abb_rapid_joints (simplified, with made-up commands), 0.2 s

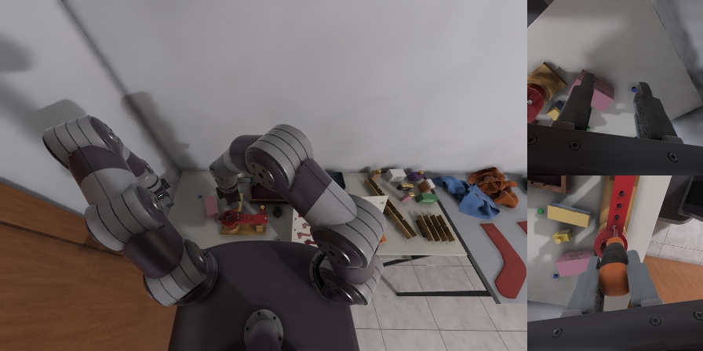R joints -49 25 29 90 -1 37 -61, 326 119 1079, 0 -1 -100, -93 -36 0, 29. L joints 38 36 20 101 0 24 -85, 362 422 1017, -1 -1 -100, 74 68 -1, 46. Torso joints 865. Base. Head 0 56. Camera 13 3 1729, 56 0 -83, 0 -100 0
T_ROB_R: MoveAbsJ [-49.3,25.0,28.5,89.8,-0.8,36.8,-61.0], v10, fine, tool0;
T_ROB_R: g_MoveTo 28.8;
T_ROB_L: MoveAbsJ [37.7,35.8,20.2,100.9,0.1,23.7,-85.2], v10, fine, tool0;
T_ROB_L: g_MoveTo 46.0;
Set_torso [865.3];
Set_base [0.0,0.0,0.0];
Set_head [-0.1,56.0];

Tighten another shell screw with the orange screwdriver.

T_ROB_R: MoveAbsJ [-49.4,25.0,28.5,89.8,-1.1,36.5,-88.8], v10, fine, tool0;
T_ROB_R: g_MoveTo 17.5;
